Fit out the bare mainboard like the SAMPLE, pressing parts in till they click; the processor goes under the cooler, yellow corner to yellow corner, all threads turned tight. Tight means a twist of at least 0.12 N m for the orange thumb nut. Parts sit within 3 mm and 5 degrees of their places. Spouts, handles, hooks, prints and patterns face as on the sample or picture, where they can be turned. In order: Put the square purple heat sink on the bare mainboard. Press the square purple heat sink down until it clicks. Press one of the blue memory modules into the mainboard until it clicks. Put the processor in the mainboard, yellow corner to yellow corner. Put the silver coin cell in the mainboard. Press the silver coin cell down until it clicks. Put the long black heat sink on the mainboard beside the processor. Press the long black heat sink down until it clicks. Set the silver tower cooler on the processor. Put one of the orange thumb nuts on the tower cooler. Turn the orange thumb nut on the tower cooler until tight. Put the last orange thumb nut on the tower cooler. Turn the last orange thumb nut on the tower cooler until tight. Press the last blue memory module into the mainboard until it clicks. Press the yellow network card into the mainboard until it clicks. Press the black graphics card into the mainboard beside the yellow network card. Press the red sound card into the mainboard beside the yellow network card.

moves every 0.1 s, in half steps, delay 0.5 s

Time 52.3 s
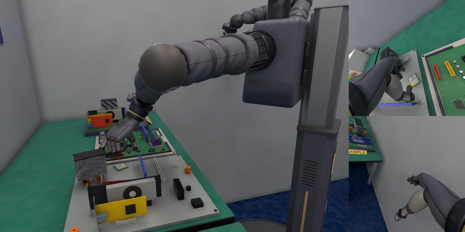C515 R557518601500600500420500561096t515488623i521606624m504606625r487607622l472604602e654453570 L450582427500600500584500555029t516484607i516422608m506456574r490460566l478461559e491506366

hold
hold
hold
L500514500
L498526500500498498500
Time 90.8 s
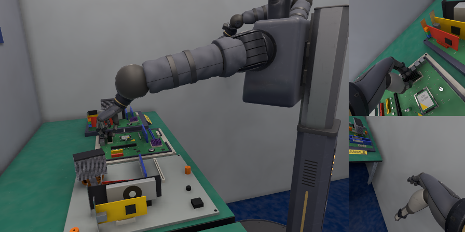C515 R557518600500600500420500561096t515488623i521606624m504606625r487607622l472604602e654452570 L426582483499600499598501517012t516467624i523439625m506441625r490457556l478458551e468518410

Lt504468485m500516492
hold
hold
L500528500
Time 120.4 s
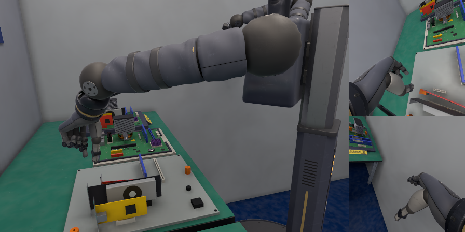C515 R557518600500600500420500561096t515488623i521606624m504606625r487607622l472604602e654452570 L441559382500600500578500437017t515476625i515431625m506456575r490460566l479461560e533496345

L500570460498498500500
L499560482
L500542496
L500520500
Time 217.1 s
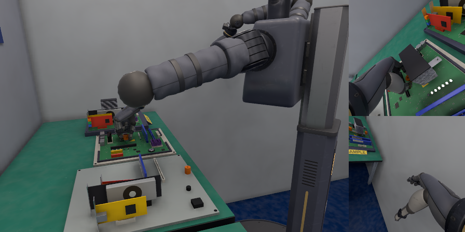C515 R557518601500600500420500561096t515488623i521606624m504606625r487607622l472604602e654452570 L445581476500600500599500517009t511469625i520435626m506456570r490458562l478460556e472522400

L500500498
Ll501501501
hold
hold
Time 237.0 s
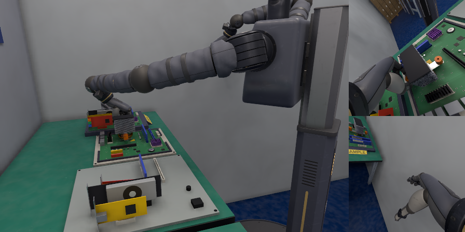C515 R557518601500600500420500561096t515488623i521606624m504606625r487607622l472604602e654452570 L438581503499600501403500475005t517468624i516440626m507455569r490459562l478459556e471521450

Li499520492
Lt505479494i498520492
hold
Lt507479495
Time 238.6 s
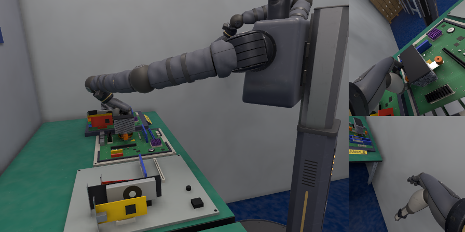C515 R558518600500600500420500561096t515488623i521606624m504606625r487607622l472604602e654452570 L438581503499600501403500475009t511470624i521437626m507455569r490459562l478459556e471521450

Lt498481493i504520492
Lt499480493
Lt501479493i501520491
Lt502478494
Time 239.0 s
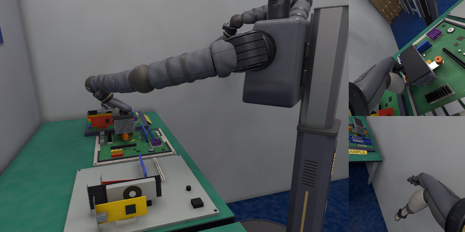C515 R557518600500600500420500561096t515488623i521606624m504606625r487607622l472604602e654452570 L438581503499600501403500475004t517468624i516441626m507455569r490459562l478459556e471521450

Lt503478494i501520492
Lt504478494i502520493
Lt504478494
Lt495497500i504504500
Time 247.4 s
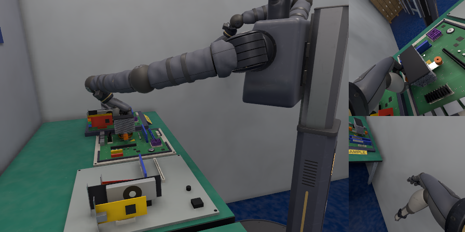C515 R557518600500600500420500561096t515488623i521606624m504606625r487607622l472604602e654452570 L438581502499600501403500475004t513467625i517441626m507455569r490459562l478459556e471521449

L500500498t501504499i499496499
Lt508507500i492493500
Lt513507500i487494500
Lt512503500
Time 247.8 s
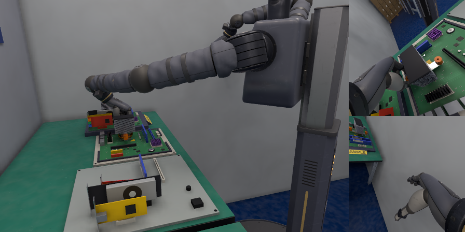C515 R557518600500600500420500561096t515488623i521606624m504606625r487607622l472604602e654452570 L438580503499600501403500475001t506465625i526443627m507455569r490459562l478459556e471521450

Lt507496499i495505499
Lt503486497i501514497
Lt501480494i503520494
Lt496481495i503520494
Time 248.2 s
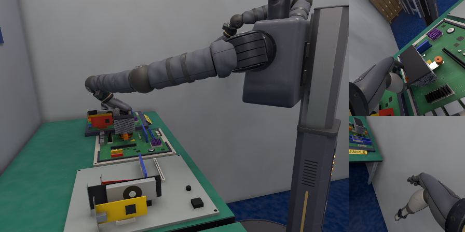C515 R557518600500600500420500561096t515488623i521606624m504606625r487607622l472604602e654452570 L438581503499600501403500475007t508469624i523438626m507455569r490459562l478459556e471521449

Lt497482494i503520493
Lt498481494
Lt499480493i504520492
L498500502t500479494
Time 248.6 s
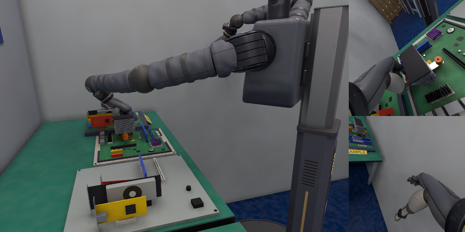C515 R557518601500600500420500561096t515488623i521606624m504606625r487607622l472604602e654452570 L438581503499600501403500475005t517468624i516440626m507455569r490459562l478459556e471521449

Lt501478494
L500500502500500500500t503478494i501521492
Lt504478494
hold
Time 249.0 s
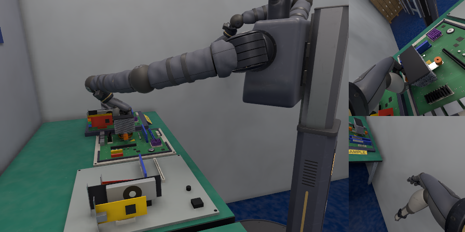C515 R558518600500600500420500561096t515488623i521606624m504606625r487607622l472604602e654452570 L438580502499600501403500475004t513467624i516441626m507455569r490459562l478459556e471521449

Lt496497500i504503500
Lt494499500i505501500
Lt494500499i505499499
Lt499503499i501497499
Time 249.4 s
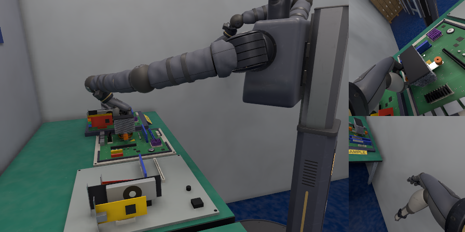C515 R557518600500600500420500561096t515488623i521606624m504606625r487607622l472604602e654452570 L438580502500600501403500475002t509466625i522442626m507455569r490459562l478459556e471521450

Lt506507500i495494500
Lt512507500i489493500
Lt514505500i488495500
Lt509499499i492501499
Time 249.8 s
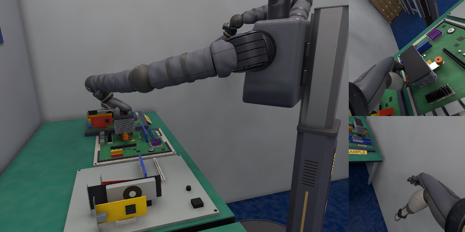C515 R558518600500600500420500561096t515488623i521606624m504606625r487607622l472604602e654452570 L438580503500600501403500475000t503464625i528444626m507455569r490459562l478459556e471521450

Lt504490498i498511498
Lt501482495i502519495
Lt500480494i503520494
Lt496482494
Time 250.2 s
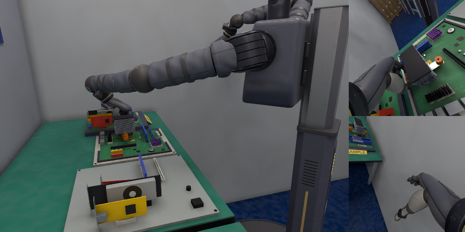C515 R557518600500600500420500561096t515488623i521606624m504606625r487607622l472604602e654452570 L438581503500600501403500475009t511470624i521437626m507455569r490459562l478459556e471521450

Lt497481494i504520492
Lt498480494
Lt499479494
Lt501478494i502520492
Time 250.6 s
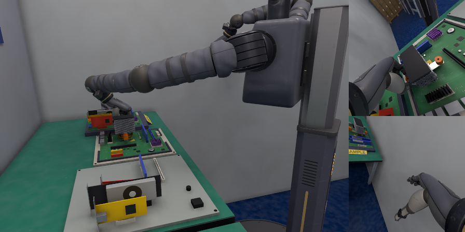C515 R557518600500600500420500561096t515488623i521606624m504606625r487607622l472604602e654452570 L438581503500600501403500475005t517468624i516441626m507455569r490459562l478459556e471521450

hold
Lt504478494i499521492
Lt507479495
Li493519492
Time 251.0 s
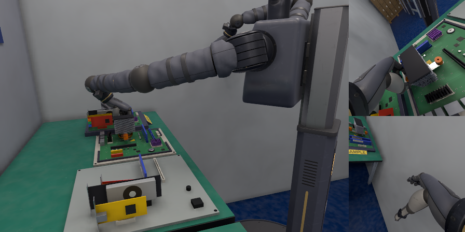C515 R558518600500600500420500561096t515488623i521606624m504606625r487607622l472604602e654452570 L438580503500600501403500475004t512467624i519441626m507455569r490459562l478459556e471521450

Lt498501501i500498501
Lt497504501i501495501
Lt499505501i500494501
Lt504507500i497493500
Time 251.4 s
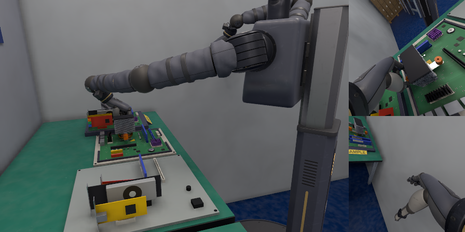C515 R557518600500600500420500561096t515488623i521606624m504606625r487607622l472604602e654452570 L438581503500600501403500475000t506463624i527446625m507455569r490459562l478459556e471521450

Lt510508500i491492500
Lt514507500i487494500
L500500498t511502500i490499500
Lt506494498i496507498
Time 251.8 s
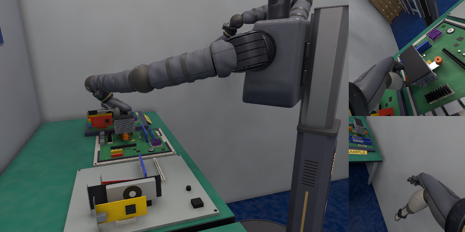C515 R557518600500600500420500561096t515488623i521606624m504606625r487607622l472604602e654452570 L438580503500600501403500475000t502463624i529445626m507455569r490459562l478459556e471521450

Lt502484496i501516496
Lt500480494i503520494
Lt496482495i503520494
Lt497482494i504520493
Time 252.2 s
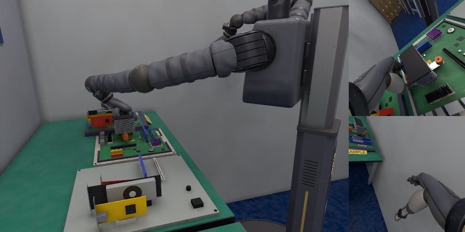C515 R557518600500600500420500561096t515488623i521606624m504606625r487607622l472604602e654452570 L438581503500600501403500475010t514471625i518436626m507455569r490459562l478459556e471521450

Lt498481494i504520492
Lt499480494
Lt501479494i501520492
Lt502478494i501520492
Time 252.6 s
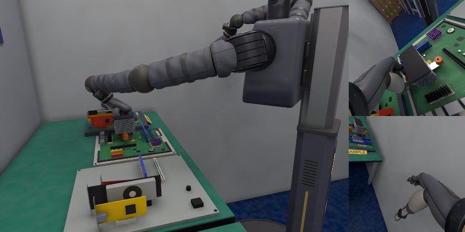C515 R557518600500600500420500561096t515488623i521606624m504606625r487607622l472604602e654452570 L438581503500600501403500475004t517467624i516441626m507455569r490459562l478459556e471521450

Lt503477494
Li501520493
Lt506478495i498520493
Lt497498500i503502500
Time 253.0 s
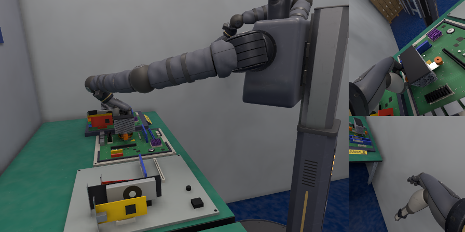C515 R558518600500600500420500561096t515488623i521606624m504606625r487607622l472604602e654452570 L438580502500600500403500475003t512467624i519442626m507455569r490459562l478459556e471521450

Lt496501500i504499500
Lt496502499i504498499
Lt500504500i499496500
Lt507507500i493493500
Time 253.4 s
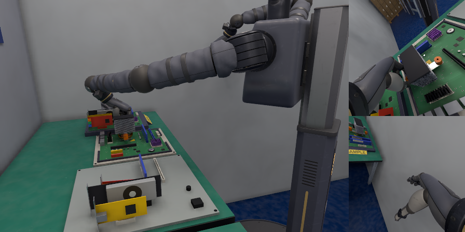C515 R557518600500600500420500561096t515488623i521606624m504606625r487607622l472604602e654452570 L438580502500600501403500475000t507464624i525444626m507455569r490459562l478459556e471521450

Lt513507500i488493500
Lt513505500i489496500
Lt508498499i494503499
Lt503487497i499513497
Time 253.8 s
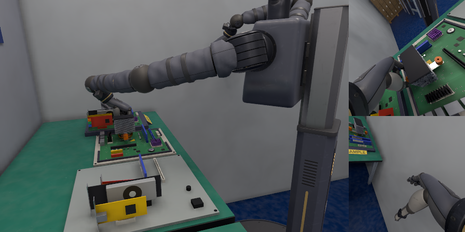C515 R557518601500600500420500561096t515488623i521606624m504606625r487607622l472604602e654452570 L438581503500600501403500475000t502465624i529444626m507455569r490459562l478459556e471521450

Lt501480495i503520495
Lt496481495i503520494
Li503520493
Lt497481494i503520492
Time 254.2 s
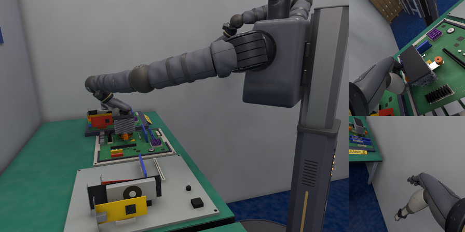C515 R558518600500600500420500561096t515488623i521606624m504606625r487607622l472604602e654452570 L438581503500600501403500475011t516472624i516436626m507455569r490459562l478459556e471521450

Lt499480493
Lt499479493
Lt500478493i504520492
Lt500477494
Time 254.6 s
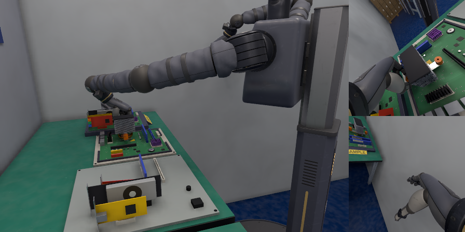C515 R558518600500600500420500561096t515488623i521606624m504606625r487607622l472604602e654452570 L438580502500600500403500475005t515468624i515441626m507455569r490459562l478459556e471521450

L500500502t501477494i505520493
Lt502477494
L500502500t493495499i505505499
Lt494499500i502500500
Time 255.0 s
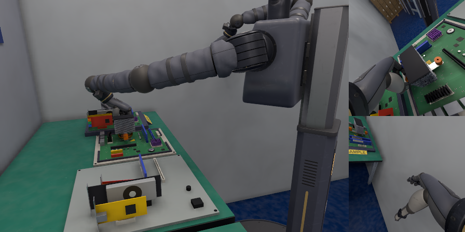C515 R558518600500600500420500561096t515488623i521606624m504606625r487607622l472604602e654452570 L438580502500600500403500475004t514467625i516441626m507455569r490459562l478459556e471521450

Lt495502500i503498500
Lt498503500i501497500
L500498500t504506500i495494500
Lt511507500i489493500
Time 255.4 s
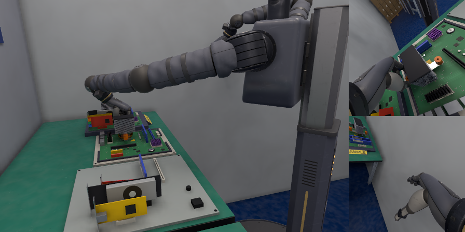C515 R557518600500600500420500561096t515488623i521606624m504606625r487607622l472604602e654452570 L438580502499600500403500475000t507463625i527445626m507455569r490459562l478459556e471521450

Lt514505500i487495500
Lt510501499i492500500
Lt505492498i498509498
Lt501483495i502518495
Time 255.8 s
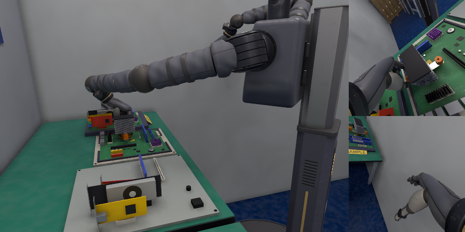C515 R558518601500600500420500561096t515488623i521606624m504606625r487607622l472604602e654452570 L438581503500600501403500475002t502466625i529442626m507455569r490459562l478459556e471521450

Lt501479494i503521493
Lt496482494
Lt497481494i504520493
Li504521492
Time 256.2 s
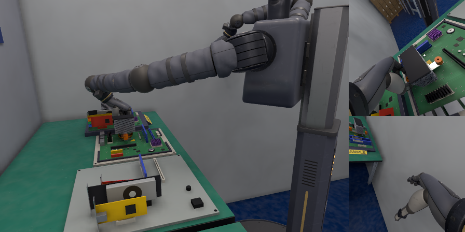C515 R558518600500600500420500561096t515488623i521606624m504606625r487607622l472604602e654452570 L438580503500600501403500475009t517470624i516438626m507455569r490459562l478459556e471521450

Lt500480494
Lt502479494
Lt503478494i501521492
Lt504478494
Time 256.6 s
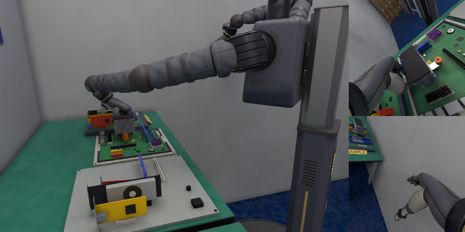C515 R558518600500600500420500561096t515488623i521606624m504606625r487607622l472604602e654452570 L438580502500600500403500475004t515467624i516440626m507455569r490459562l478459556e471521450

L500502504t505478495i501521493
hold
Lt495498499i506503499
Lt494501499i505500499
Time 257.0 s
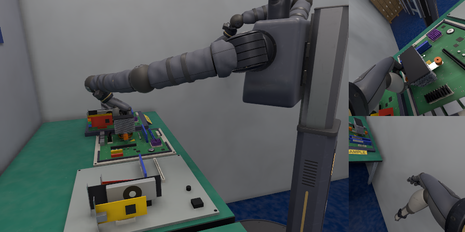C515 R558518600500600500420500561096t515488623i521606624m504606625r487607622l472604602e654452570 L438580502500600500403500475003t510466624i519441626m507455569r490459562l478459556e471521450

L502502502i504498499
L500500500t501505500i498495500
L500498498t508507500i492493500
L500498498t513507500i487494500
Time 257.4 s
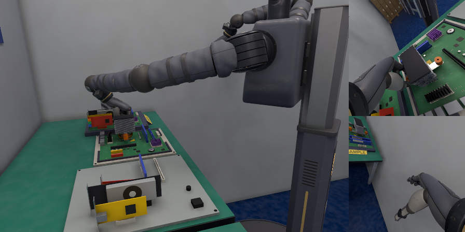C515 R558518600500600500420500561096t515488623i521606624m504606625r487607622l472604602e654452570 L438580503500600501403500475000t507463625i525444627m507455569r490459562l478459556e471521450

Lt512503500i490498500
Lt507496499i495505499
Lt503486497i501515497
Lt501480494i503520494
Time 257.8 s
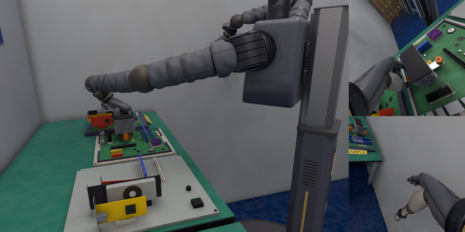C515 R557518601500600500420500561096t515488623i521606624m504606625r487607622l472604602e654452570 L438580503500600500403500475003t504467624i527441626m507455569r490459562l478459556e471521450

Lt497482495i503520494
Lt497482494i503520493
Lt498481494i503520492
Lt499480494
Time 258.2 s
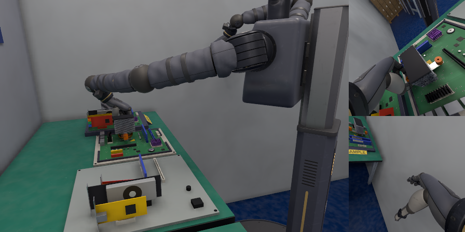C515 R557518601500600500420500561096t515488623i521606624m504606625r487607622l472604602e654452570 L438580503500600501403500475006t517469624i516439626m507455569r490459562l478459556e471521450

Lt501479494
Lt501478494i502520492
Lt502477494
hold
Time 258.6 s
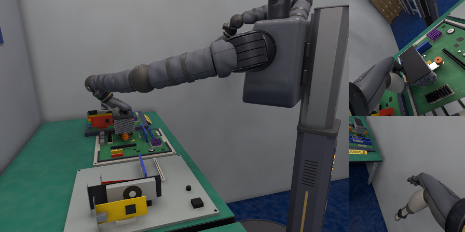C515 R558518600500600500420500561096t515488623i521606624m504606625r487607622l472604602e654452570 L438580503500600501403500475004t514468624i517441626m507455569r490459562l478459556e471521450

Lt505478494i499521492
Lt496497499i505504499
Lt494499500i505501500
Lt495501500i503498500
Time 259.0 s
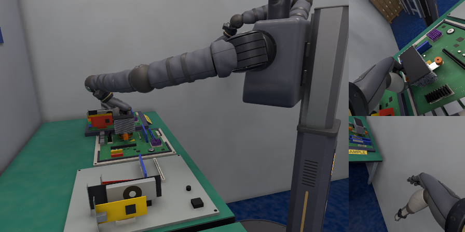C515 R558518600500600500420500561096t515488623i521606624m504606625r487607622l472604602e654452570 L438580502500600501403500475003t511466625i520441626m507455569r490459562l478459556e471521450

Lt499503500i500496500
Lt506507500i494494500
Lt512507500i489493500
Lt514505500i488496500
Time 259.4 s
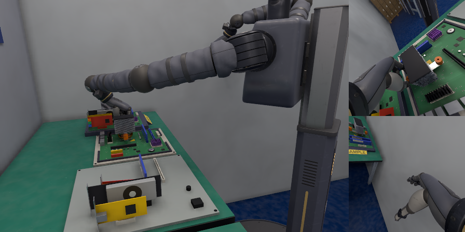C515 R557518600500600500420500561096t515488623i521606624m504606625r487607622l472604602e654452570 L438580503500600501403500475000t505464624i527444626m507455569r490459562l478459556e471521450

Lt509499499i493501499
Lt504490497i498511497
Lt501482495i502519495
Lt501479494i503521494
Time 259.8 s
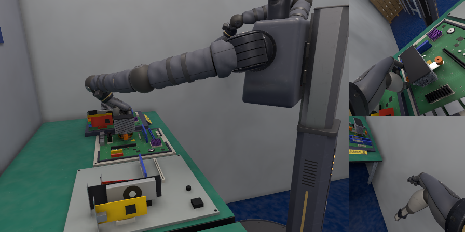C515 R557518600500600500420500561096t515488623i521606624m504606625r487607622l472604602e654452570 L438580503500600501403500475006t506468625i525439626m507455569r490459562l478459556e471521450

Lt497481494
Lt497481494i504520492
Lt497480494
Lt499479494i504521492
